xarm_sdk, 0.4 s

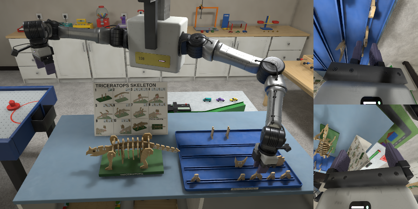R 463 -388 420, 0 0 -100, -40 -91 0, 94. L 419 620 89, 0 0 -100, 92 38 0, 24. Base. Camera 1171 410 813, -80 -28 -53, -34 94 0
right.set_servo_cartesian([462.7, -388.1, 419.8, -179.8, 0.0, -23.9])
right.set_gripper_position(850)
left.set_servo_cartesian([419.3, 620.1, 89.0, -179.8, 0.2, 112.4])
left.set_gripper_position(213)
base.move(0.0, 0.0, 0.0)

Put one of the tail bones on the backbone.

right.set_servo_cartesian([462.8, -388.0, 419.7, -179.8, -0.1, -23.9])
left.set_servo_cartesian([419.5, 620.1, 67.5, -179.7, 0.2, 112.4])
